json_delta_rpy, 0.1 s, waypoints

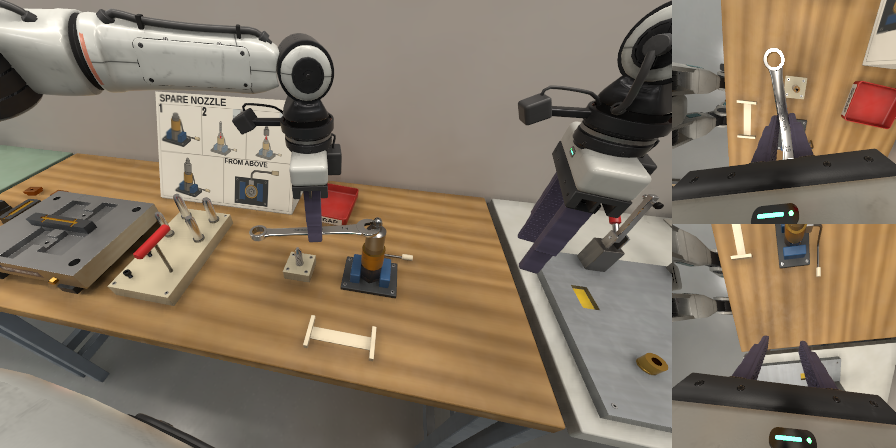R 503 -152 202, 0 0 -100, 100 -9 0, 56. L 462 185 164, 0 0 -100, 92 40 0, 19. Camera 148 29 499, 69 25 -68, 35 -94 0

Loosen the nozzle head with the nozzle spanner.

{"right": {"position": {"x": -0.2, "y": -0.1, "z": 0.1}}, "left": {"position": {"x": 3.9, "y": -5.3, "z": 0.9}, "rotation": {"roll": 0.1, "pitch": 0.1, "yaw": -0.9}, "grip": 0.00}}
